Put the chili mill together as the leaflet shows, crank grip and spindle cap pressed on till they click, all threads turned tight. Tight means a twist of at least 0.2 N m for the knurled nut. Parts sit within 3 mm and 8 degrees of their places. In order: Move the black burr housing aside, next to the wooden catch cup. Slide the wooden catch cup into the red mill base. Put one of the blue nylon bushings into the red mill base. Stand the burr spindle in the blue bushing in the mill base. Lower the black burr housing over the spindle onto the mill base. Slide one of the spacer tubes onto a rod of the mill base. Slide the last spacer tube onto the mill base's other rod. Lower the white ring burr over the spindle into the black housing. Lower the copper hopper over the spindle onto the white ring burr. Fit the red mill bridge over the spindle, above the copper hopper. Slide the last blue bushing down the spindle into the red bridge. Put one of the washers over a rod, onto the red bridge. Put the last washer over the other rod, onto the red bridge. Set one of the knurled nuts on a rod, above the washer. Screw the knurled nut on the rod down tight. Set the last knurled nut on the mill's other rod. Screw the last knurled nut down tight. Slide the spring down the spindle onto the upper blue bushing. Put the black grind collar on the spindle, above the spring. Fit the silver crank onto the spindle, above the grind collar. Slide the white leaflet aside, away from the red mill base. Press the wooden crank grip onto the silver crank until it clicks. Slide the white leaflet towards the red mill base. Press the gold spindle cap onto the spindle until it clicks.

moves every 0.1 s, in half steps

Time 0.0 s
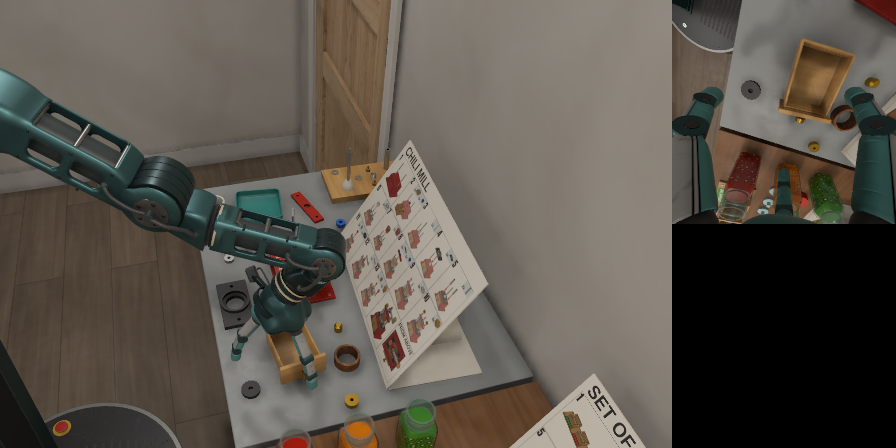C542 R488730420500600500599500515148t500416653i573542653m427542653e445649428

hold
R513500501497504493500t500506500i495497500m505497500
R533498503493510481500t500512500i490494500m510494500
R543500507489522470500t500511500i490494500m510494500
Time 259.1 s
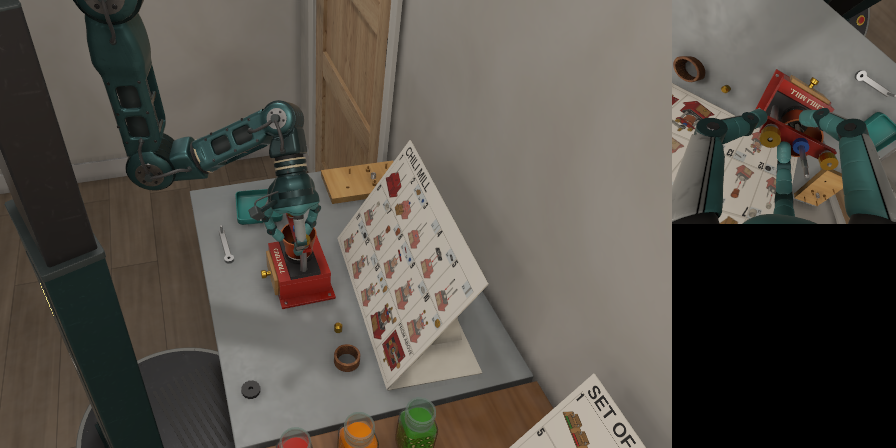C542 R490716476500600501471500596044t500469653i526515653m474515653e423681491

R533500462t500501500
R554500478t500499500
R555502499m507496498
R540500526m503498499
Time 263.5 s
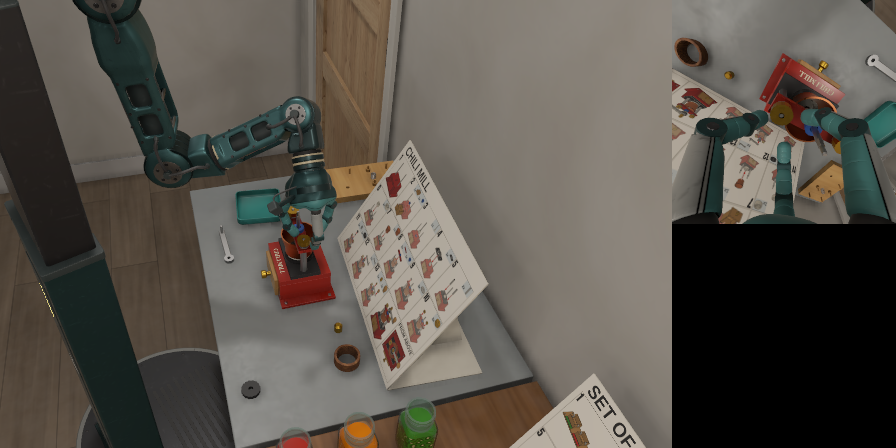C542 R497715482500600500471500596044t500469652i527515653m474515652e431680492

R452500490i499500500
R451502465t500506499
R465502453t500509498
R500498455t500504499
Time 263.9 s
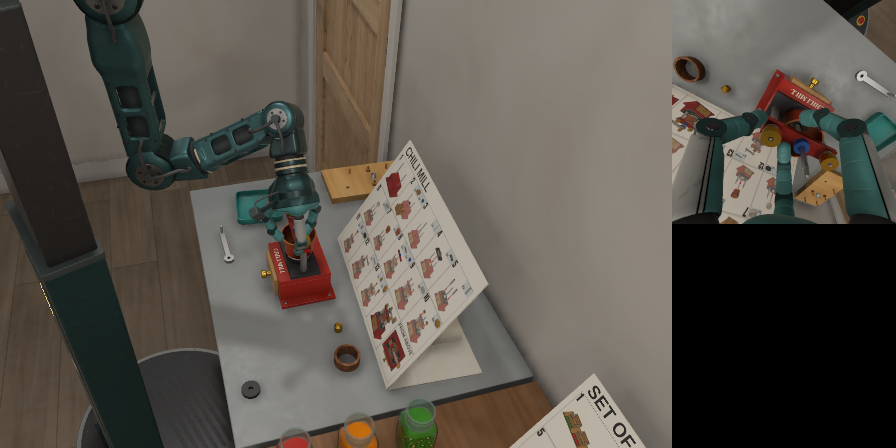C542 R490716476500600501471499596043t500470652i526515652m474515652e423681491

R533500462t500501500
R554500478t500499501
R557502498m507496499
R541500525
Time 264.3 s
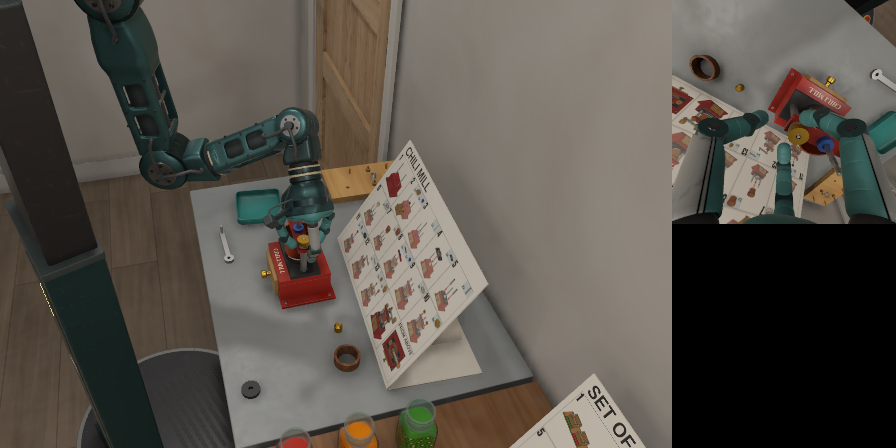C542 R498716472499600500471499596045t500470653i527516653m473516653e431680491

R518498549m501500500
R494498558
R473500548i491495498
R456502521i496498499
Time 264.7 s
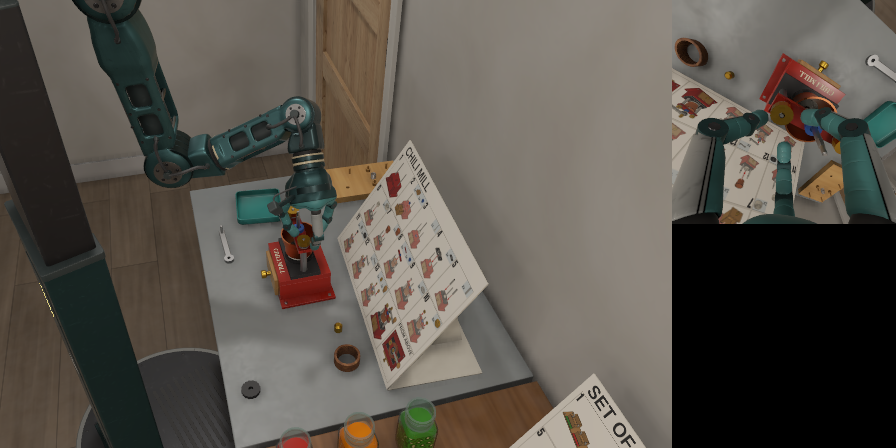C542 R497715482500600500471500596044t500469653i527515653m474515653e431680492

R452500490i499500500
R451502465t500506498
R466502455t500509498
R500498455
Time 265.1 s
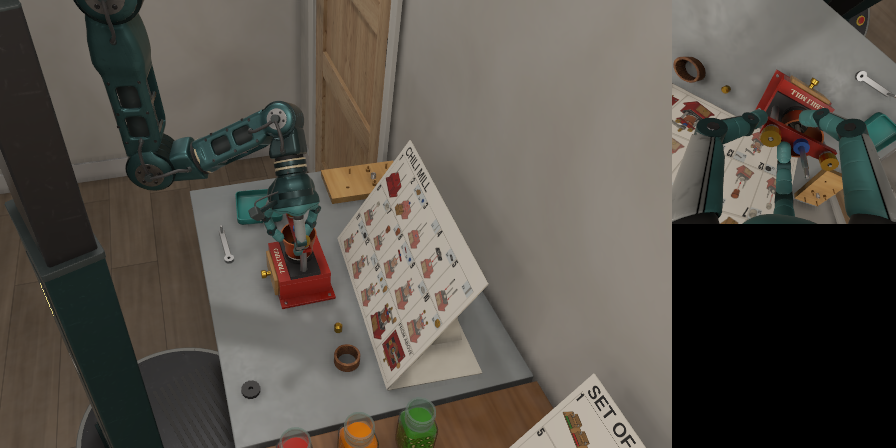C542 R490716476500600501471499596043t500470652i526515653m474515653e423681491

R528500462t500501500
R532500471t500499500
Rm508495498
R501500491m507496498
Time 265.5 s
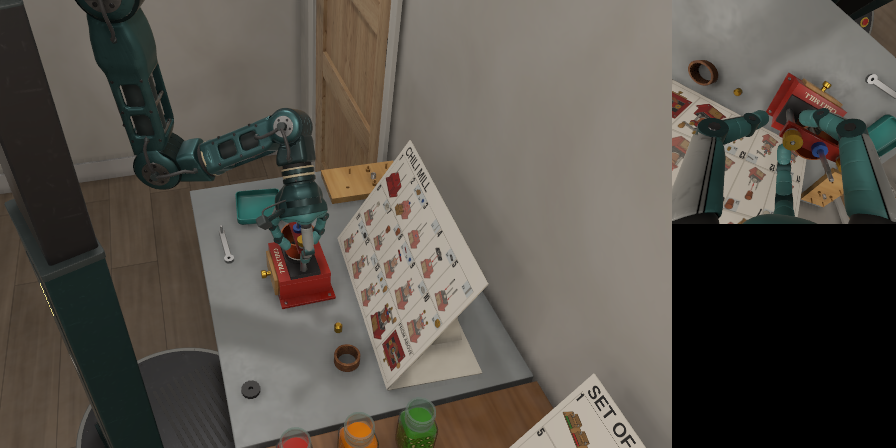C542 R494716471500600500471499596045t500470652i526515653m472516653e427681491

Rm505497498
R499498503m505497498
R521500509m506496498
R540500517m507496498
